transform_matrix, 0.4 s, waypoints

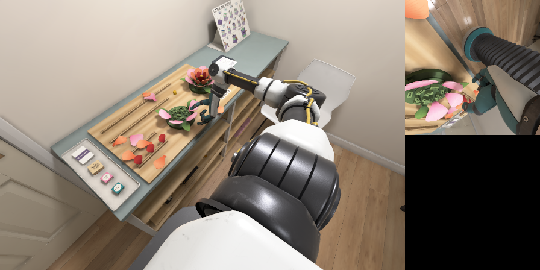R 386 -485 117, 67 57 -48, -67 19 -72, 39, tips 15 10 124, 15 84 125, 6 44 74, -10 40 66, -21 39 60. Base. Head -53 53. Camera 34 -67 691, 36 -48 -80, -80 -60 0
matrix: 0.314 -0.670 0.673 0.386 -0.801 0.194 0.567 -0.485 -0.510 -0.716 -0.476 0.117; gripper: 0.039; thumb: 0.015 0.010 0.124; index: 0.015 0.084 0.125; middle: 0.006 0.044 0.074; ring: -0.010 0.040 0.066; little: -0.021 0.039 0.060
base: 0.000 0.000 0.000
head: -0.926 0.919

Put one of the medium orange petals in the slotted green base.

matrix: 0.315 -0.670 0.672 0.386 -0.792 0.204 0.575 -0.477 -0.523 -0.713 -0.466 0.117; thumb: 0.015 0.009 0.124; middle: 0.006 0.044 0.075; ring: -0.010 0.041 0.066
